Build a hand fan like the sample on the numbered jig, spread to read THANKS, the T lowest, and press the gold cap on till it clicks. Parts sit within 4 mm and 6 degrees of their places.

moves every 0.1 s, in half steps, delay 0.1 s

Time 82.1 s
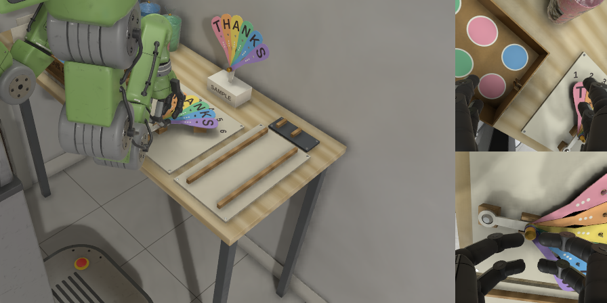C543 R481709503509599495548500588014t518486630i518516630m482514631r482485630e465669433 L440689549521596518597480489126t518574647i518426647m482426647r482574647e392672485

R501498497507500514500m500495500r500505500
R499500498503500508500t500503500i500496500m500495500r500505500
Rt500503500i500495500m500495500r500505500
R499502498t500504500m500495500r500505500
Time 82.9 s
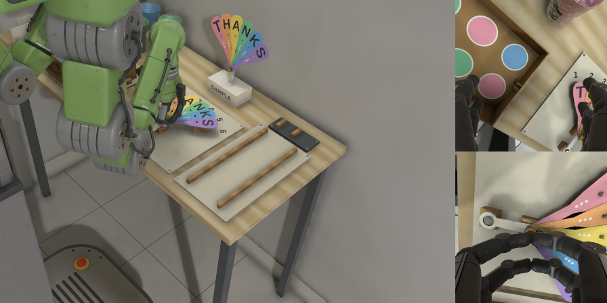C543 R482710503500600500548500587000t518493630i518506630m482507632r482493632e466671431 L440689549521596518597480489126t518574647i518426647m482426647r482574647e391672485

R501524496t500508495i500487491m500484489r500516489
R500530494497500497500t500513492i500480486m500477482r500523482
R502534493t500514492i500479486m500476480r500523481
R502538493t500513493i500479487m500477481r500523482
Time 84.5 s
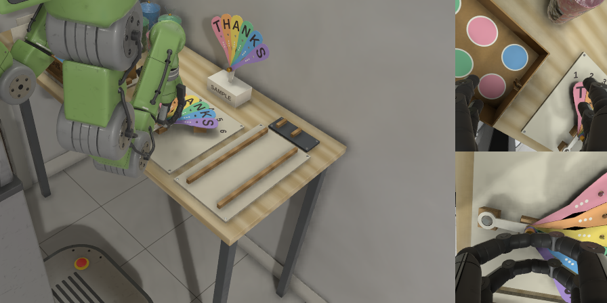C543 R482710503500600500549500587000t518494629i518505629m482505631r482495630e466672431 L440689549521596518597480490126t518574647i518426647m482426647r482574647e392673485

Rt500489502i500512501m500511499r500489500
R499500498t500490503m500512501r500489501
R499510496t500494501
R499514498i500504501m500504501
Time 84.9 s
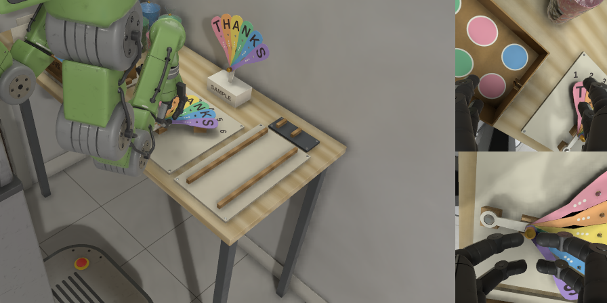C543 R482709503500600500548500587015t518484632i518515630m482515630r482485630e466671431 L440689549521596518597480490126t518574647i518426647m482426647r482574647e392672485

R499514498r500498500
R499512498t500506500i500498501m500497500r500503500
R499508498t500507500i500495500m500495500r500505500
R499506498m500495500
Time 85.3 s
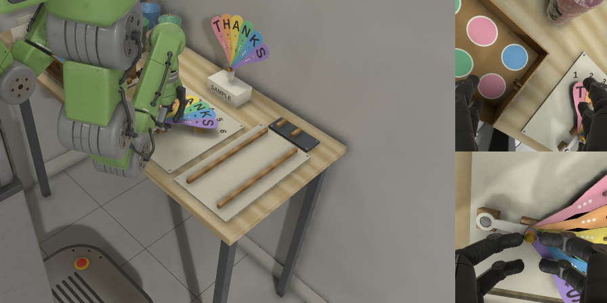C543 R482712502500600500549500587015t518486631i518516631m482516631r482484631e466672430 L440689549521596518597480489126t518574647i518426647m482426647r482574647e392672485

Rt500499500i500497500m500495500r500505500
Rt500498499i500500499m500495500r500505500
Rm500495500r500505500
Rm500495500r500505500
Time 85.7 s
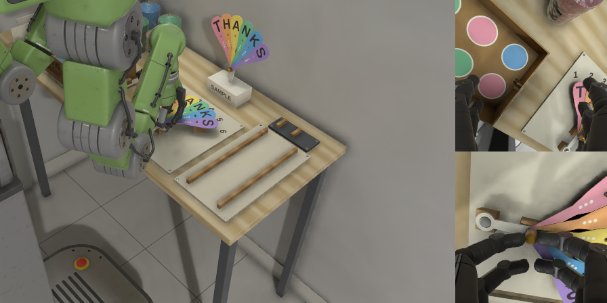C543 R481712502500600500548500587012t518486631i518514631m482510631r482490631e466672430 L440689549521596518597480490126t518574647i518426647m482426647r482574647e392672485

Rr500503500
Rt500502499i500496499m500498498r500502498
Rt500505498i500493497m500495496r500505496
Rt500506497i500491496m500493495r500507495
R499498498m500494496r500506496
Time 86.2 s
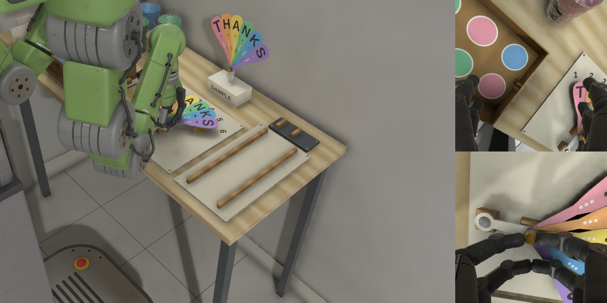C543 R481712502500600500548500587011t518487630i518513630m482507630r482494630e466672430 L440689549521596518597480489126t518574647i518426647m482426647r482574647e391672485

R499496498t500506497i500492496m500493496r500507496
R499496498r500507497
R499496498
hold
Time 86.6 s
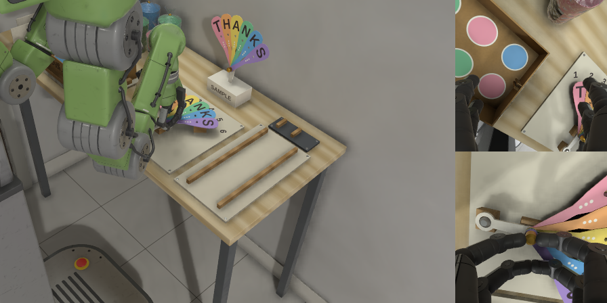C543 R482712502500600500548500587009t518488630i518513630m482506629r482494629e466672430 L440689549521596518597480490126t518574647i518426647m482426647r482574647e392672485

hold
hold
R500500500
R500502500t500504498i500494497m500495497r500505497
R499504498t500501499i500498499m500498499r500502499
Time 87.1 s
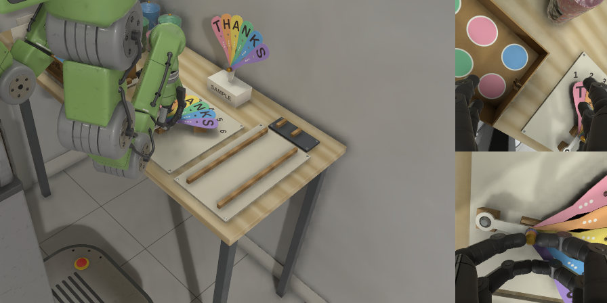C543 R482712502500600500548500587009t518488630i518513630m482506630r482494630e466672430 L440689549521596518597480489126t518574647i518426647m482426647r482574647e392672485

Rt500499500i500501500m500501500r500499500
Rt500499500i500501500
Rt500498500i500502500m500502500r500498500
R499490498t500498500i500502500m500502500r500498500
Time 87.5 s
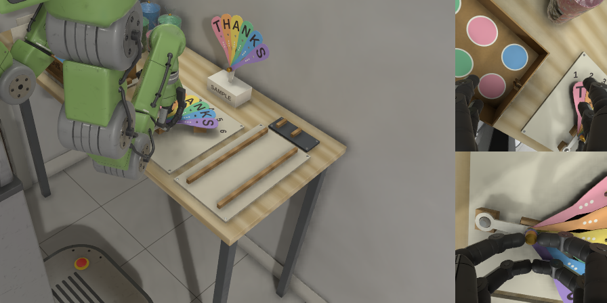C543 R481712503500600500548500587012t518486630i518515630m482508630r482493630e466672430 L440689549521596518597480489126t518574647i518426647m482426647r482574647e392672485

R501480497t500494501i500506500m500507500r500493500
R508462493t500490500i500511500m500514500r500485500
R522446486t500486500i500515501m500519501r500480501
R549438470t500485504i500518508m500521504r500479504
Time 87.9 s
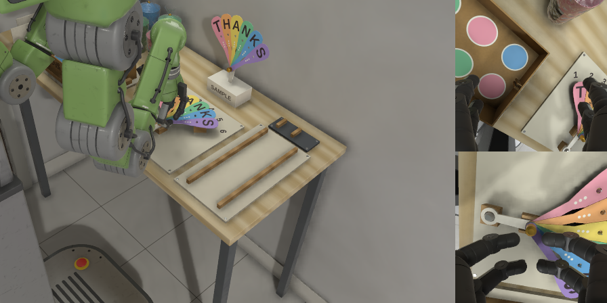C543 R483707502500600501548499587028t518478631i518522630m482517630r482483630e466671431 L440689549521596518597480490126t518574647i518426647m482426647r482574647e391672485

R572440453t500486510i500519515m500517510r500483510
R586446444t500489511i500510511m500515511r500486511
R586456444i500504505r500491508
R569474456i500499500
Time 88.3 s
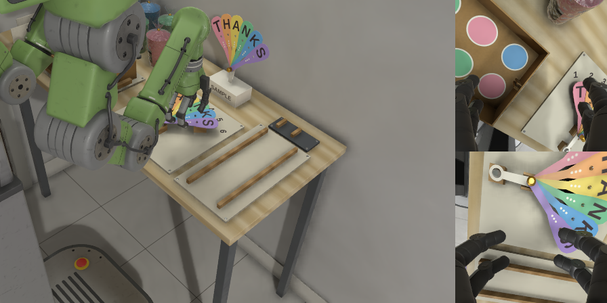C543 R498695492500600501548499587065t518461641i518541643m482539641r482461641e467662427 L440689549521596518597480489126t518574647i518426647m482426647r482574647e391672485

R549490470t500499501i500500499
R524500485t500499500
R508500493
hold
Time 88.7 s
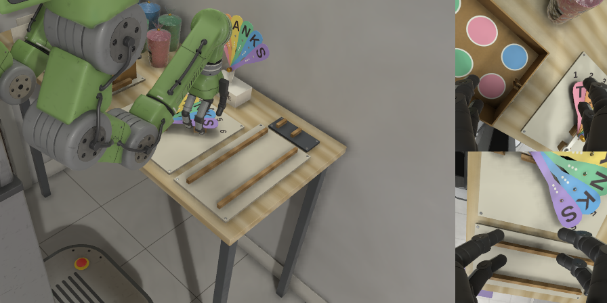C543 R506693487500600501548500587066t518459643i518541643m482541642r482459643e469659426 L440689549521596518597480490126t518574647i518426647m482426647r482574647e392672485

hold
hold
hold
hold
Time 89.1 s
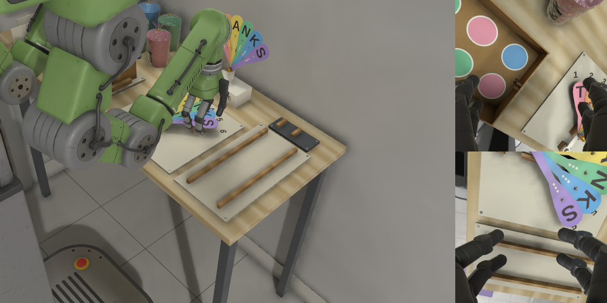C543 R506693487500600500548500587066t518459643i518541643m482541642r482459643e469659426 L440689549521596518597480489126t518574647i518426647m482426647r482574647e391672485

hold
hold
hold
hold
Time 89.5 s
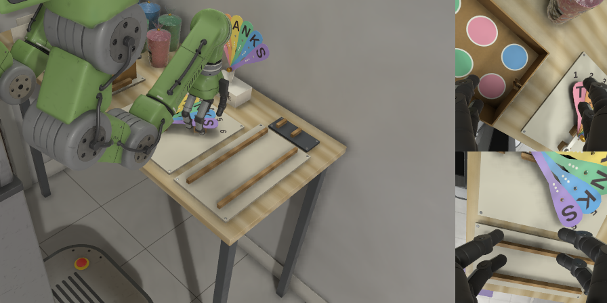C543 R507693487500600500548500587066t518459643i518541643m482541642r482459643e469659426 L440689549521596518597480489126t518574647i518426647m482426647r482574647e392672485

hold
hold
hold
hold
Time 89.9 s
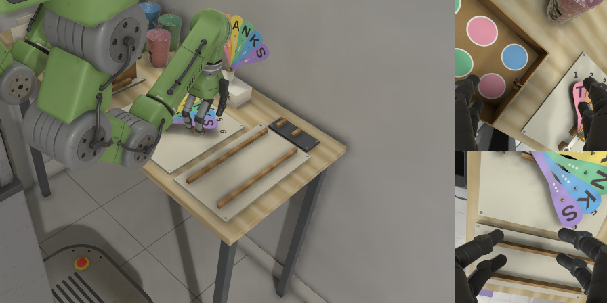C543 R506693487500600500548500587066t518459643i518541643m482541642r482459643e469659426 L440689549521596518597480489126t518574647i518426647m482426647r482574647e392672485

done
